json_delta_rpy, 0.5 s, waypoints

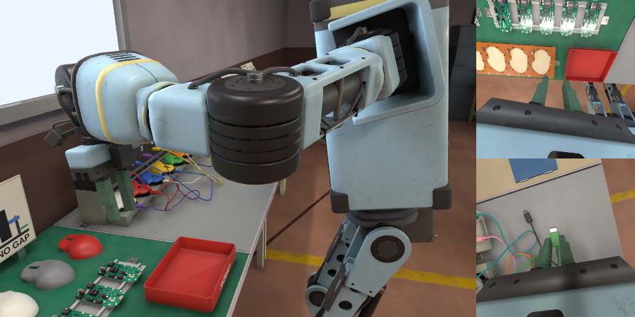R 404 -617 89, -2 -41 -91, -100 4 1, 16. L 406 443 247, -14 2 -99, -17 -99 0, 28. Base. Camera 80 890 526, 24 -91 -35, -97 -25 -1

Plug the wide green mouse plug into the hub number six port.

{"right": {"position": {"x": 67.1, "y": 118.4, "z": 33.6}, "rotation": {"roll": 0.3, "pitch": -0.2, "yaw": 33.5}, "grip": 0.00}, "left": {"position": {"x": 0.0, "y": 0.2, "z": -0.2}}, "base": {"forward": 0.1, "left": 0.0, "turn_left": 0.0}}
